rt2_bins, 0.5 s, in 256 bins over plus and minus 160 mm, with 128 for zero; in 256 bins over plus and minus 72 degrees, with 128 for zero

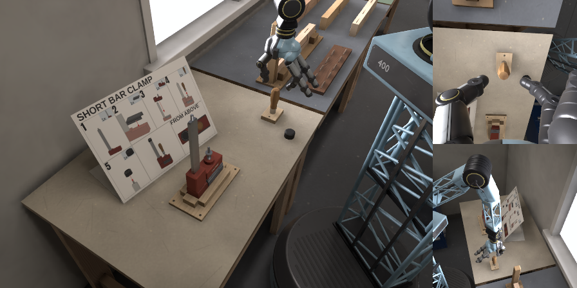R 219 -430 162, -1 0 -100, -64 77 1, 66, tips 0 -46 176, 30 125 157, 0 43 178, -30 124 158. Camera 733 445 837, -22 -67 -71, -95 31 0

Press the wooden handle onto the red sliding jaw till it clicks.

0 129 127 115 128 128 128 158 128 133 128 128 128 128 128 124 128 128 128 128
